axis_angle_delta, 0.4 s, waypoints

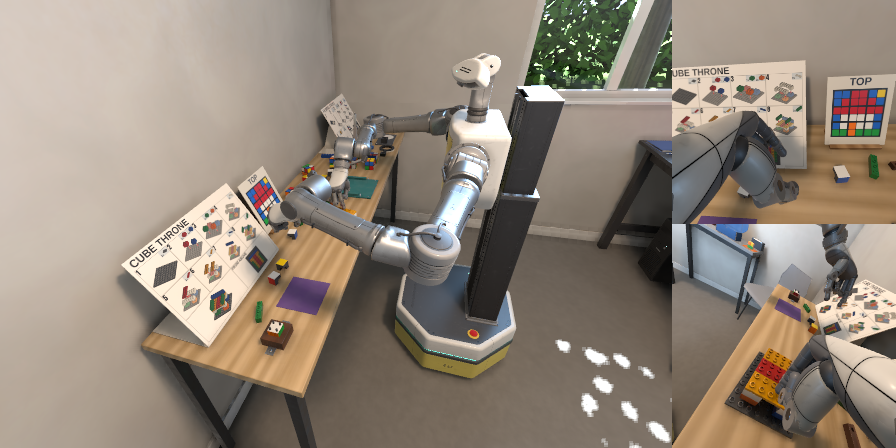R 500 141 72, -11 1 -99, 18 98 -1, 0, tips 22 48 87, 18 53 135, 6 47 80, -11 44 72. L 600 431 162, 16 -47 -87, -94 -34 1, 25, tips 14 -22 134, 16 -79 136, 7 -47 80, -11 -43 71. Base. Camera 167 1149 711, 29 -77 -56, -95 -30 -7

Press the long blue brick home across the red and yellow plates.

right position: -0.1 0.0 0.3; rotation: -0.72 -0.66 0.23 0.2; thumb: 0.0 0.0 0.1; index: 0.0 -0.1 0.0; middle: 0.0 0.0 0.0; ring: 0.0 0.0 0.1
left position: -0.1 0.0 0.0; thumb: 0.0 0.1 0.0; index: 0.0 0.0 0.0; middle: 0.0 0.0 0.0; ring: 0.0 0.0 0.0
base: 0.0 0.0 0.0
